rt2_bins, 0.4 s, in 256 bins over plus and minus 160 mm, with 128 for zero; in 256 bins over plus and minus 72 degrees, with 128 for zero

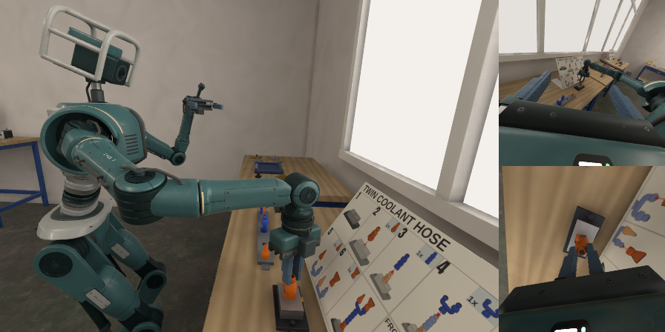R 517 -509 89, 0 1 -100, 96 27 0, 19. L 409 130 461, 30 -95 -7, -95 -30 4, 110. Base. Camera 285 -912 455, 28 93 -24, 96 -28 3

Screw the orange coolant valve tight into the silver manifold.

0 128 128 128 128 128 108 255 128 128 128 128 128 128 0 128 128 128
